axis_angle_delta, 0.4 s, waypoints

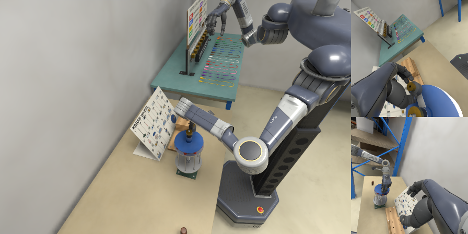R 332 -291 1371, 0 42 -91, 79 55 26, 56, tips 15 11 124, 24 82 125, 7 82 126, -10 40 66, -21 39 60. L 451 64 1052, -1 1 -100, 20 98 1, 32, tips 15 -23 124, 24 -70 125, 6 -71 125, -10 -40 65, -21 -39 59. Base. Camera 474 711 1753, 7 -71 -71, -100 -6 -4

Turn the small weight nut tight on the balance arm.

right position: 0.0 0.0 0.0; rotation: -0.76 0.64 0.14 0.1; thumb: 0.0 0.0 0.0; index: 0.0 0.0 0.0; middle: 0.0 0.0 0.0; ring: 0.0 0.0 -0.1; little: 0.0 0.0 0.0
left position: -0.1 0.1 -0.1; rotation: 0.00 -0.01 1.00 42.7; gripper: 3.2; thumb: 0.0 0.0 0.0; index: 0.1 0.0 0.0; middle: 0.0 0.0 0.0; ring: 0.0 0.0 0.0; little: 0.0 0.0 0.0
